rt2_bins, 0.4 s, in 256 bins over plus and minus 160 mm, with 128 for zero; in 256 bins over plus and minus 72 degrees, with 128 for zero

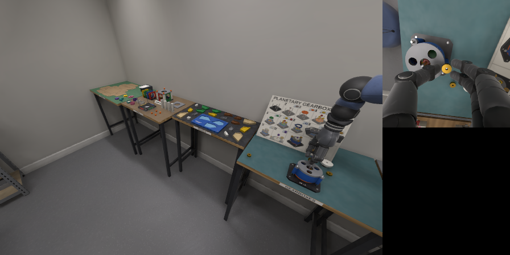R 510 -715 97, -1 1 -100, 73 -69 -1, 21, tips 0 -24 177, 15 20 177, -15 20 178. Base. Camera 140 -25 613, 82 -15 -56, -18 -98 -1

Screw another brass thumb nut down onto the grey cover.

0 133 136 144 128 128 143 215 128 128 128 128 130 128 128 129 128 128 128 128
